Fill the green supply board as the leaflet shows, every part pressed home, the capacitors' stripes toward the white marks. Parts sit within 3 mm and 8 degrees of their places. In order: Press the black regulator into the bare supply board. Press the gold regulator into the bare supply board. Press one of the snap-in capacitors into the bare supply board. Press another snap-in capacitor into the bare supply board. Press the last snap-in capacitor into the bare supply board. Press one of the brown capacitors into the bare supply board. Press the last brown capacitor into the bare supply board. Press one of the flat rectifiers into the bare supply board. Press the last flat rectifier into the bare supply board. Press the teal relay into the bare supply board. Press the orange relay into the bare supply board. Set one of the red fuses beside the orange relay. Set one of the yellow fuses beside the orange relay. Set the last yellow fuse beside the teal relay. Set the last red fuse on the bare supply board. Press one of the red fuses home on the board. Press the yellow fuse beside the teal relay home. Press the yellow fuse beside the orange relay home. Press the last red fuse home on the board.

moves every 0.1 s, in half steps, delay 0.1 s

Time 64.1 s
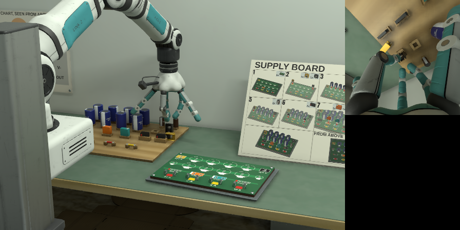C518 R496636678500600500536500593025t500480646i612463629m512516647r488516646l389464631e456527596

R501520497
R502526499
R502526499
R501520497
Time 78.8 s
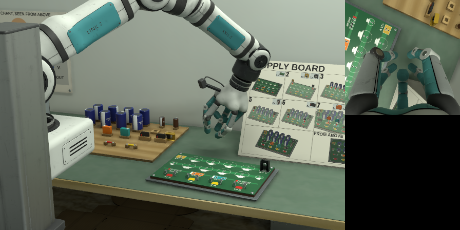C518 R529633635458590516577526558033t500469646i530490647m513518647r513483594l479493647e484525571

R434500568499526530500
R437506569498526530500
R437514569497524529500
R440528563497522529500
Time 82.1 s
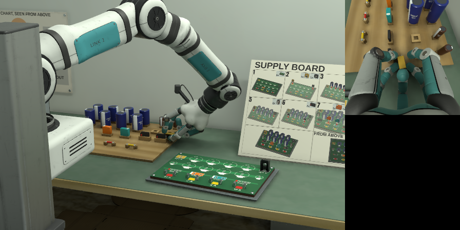C518 R499647664435570530576558529028t500469646i530490647m508511647r513483594l487496647e481544586

hold
hold
hold
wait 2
R499492498l501500499
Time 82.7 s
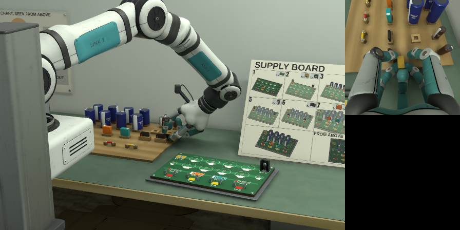C518 R499647664435570530576558529027t500469646i530490647m508510647r513483594l488496647e481544586

R499486498l502500499
R499480498l502501499
R499478498m499499499l502501499
R499472498
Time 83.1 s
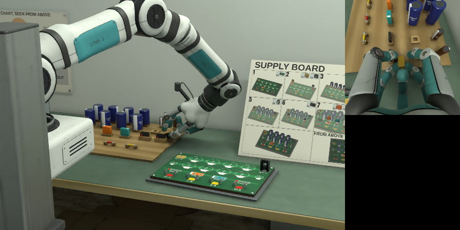C518 R499644664435570530576558529027t500469646i530490647m508510647r513483594l489496646e481542585

R497466499m498498498l501501500
R497468499
R499476498
R499484498m498498499l501501500
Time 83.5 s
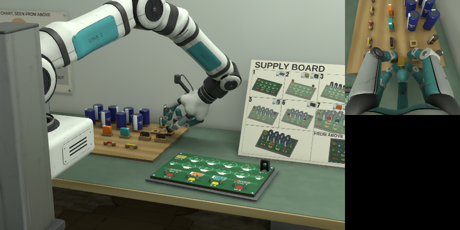C518 R499638664435570531576558529027t500469646i530490647m507510646r513483594l488496647e480538584

Rm498499500l501501499
Rm499499500
hold
hold
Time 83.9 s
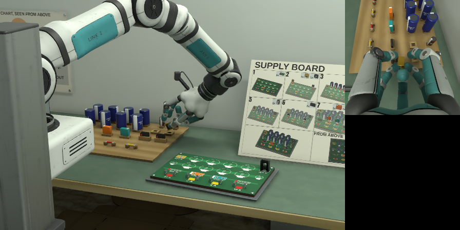C518 R499636664435570530576558529027t500469646i530490647m507510647r513483594l488496647e480537584

R499494498499500498500
R498490501500500496500
R496490505496500488500
R496492509494498483500
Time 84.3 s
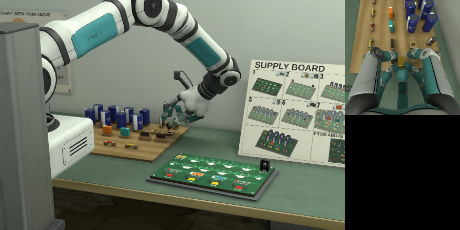C518 R499636664436571530577557529027t500469646i530490647m507510647r513483594l488496647e479535584

R493494513491498478500
R493498513490498476500
R493496513490498476500
R493496513490498476500
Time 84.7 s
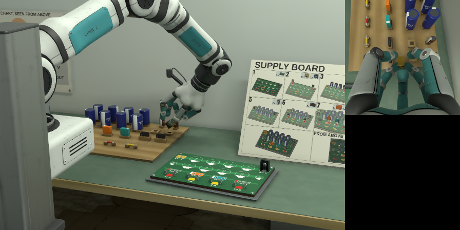C518 R498635667447581524584547527027t500469646i530490647m507510647r513483594l488496647e474530586

R491494514489498474500
R493496513489498474500
R493496513490498476500
R492498511490498476500
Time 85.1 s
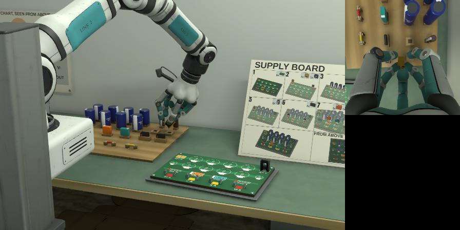C518 R497635670463591517591532525027t500469646i530490647m507510647r513483594l488496647e468526588

R493496513490498476500
R493496513490496476500
R493498513487496475500
R493498513487498475500
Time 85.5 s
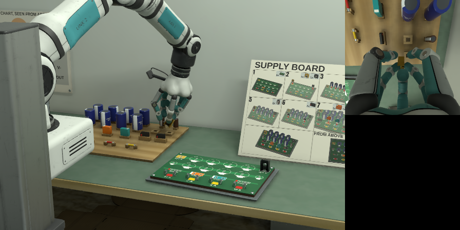C518 R496635673482598507596515525027t500469646i530490647m507510647r513483594l488496647e460524592

R493498513488498477500
R492498511490498476500
R493498513490498476500
R493496513488496477500
